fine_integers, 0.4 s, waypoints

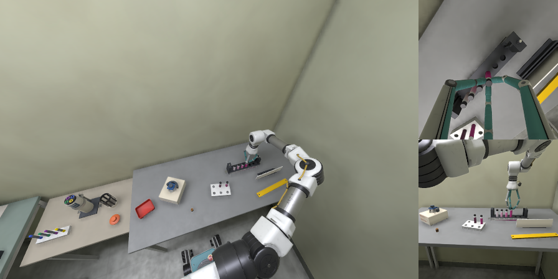R 528 -541 101, 0 0 -100, -99 -14 0, 11, tips 0 -11 199, 12 7 199, -9 6 199. Base. Camera 66 -40 1060, 62 -23 -75, -36 -93 -1
52752,-54063,10064,-23675,20646,-42,1109,0,-1112,19854,1193,694,19876,-926,577,19896,0,0,0

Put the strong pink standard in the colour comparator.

52938,-54134,8664,-23525,20828,22,0,0,308,19354,-811,-576,18978,1052,-564,18991,-5,48,0
